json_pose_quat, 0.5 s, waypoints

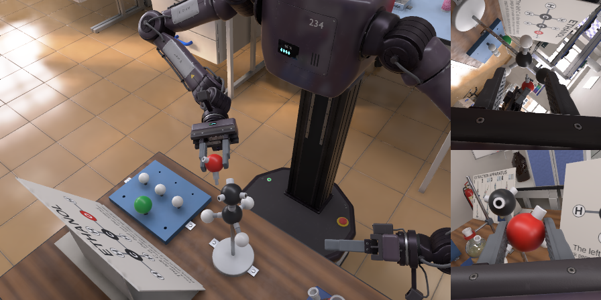R 476 -5 985, 77 63 -6, 61 -77 -19, 41. L 475 307 952, 41 -87 -28, 58 1 82, 47. Base. Camera 911 407 1653, -52 -45 -72, -63 77 -3
{"right": {"position": [0.476, -0.005, 0.985], "rotation": [0.292, -0.705, -0.178, -0.621], "gripper": 0.041}, "left": {"position": [0.475, 0.307, 0.952], "rotation": [0.600, 0.701, 0.383, -0.035], "gripper": 0.047}, "base": [0.000, 0.000, 0.000]}

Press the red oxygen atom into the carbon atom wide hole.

{"right": {"position": [0.462, 0.026, 1.014], "rotation": [0.336, -0.609, -0.118, -0.709], "gripper": 0.032}, "left": {"rotation": [0.600, 0.702, 0.383, -0.035]}}
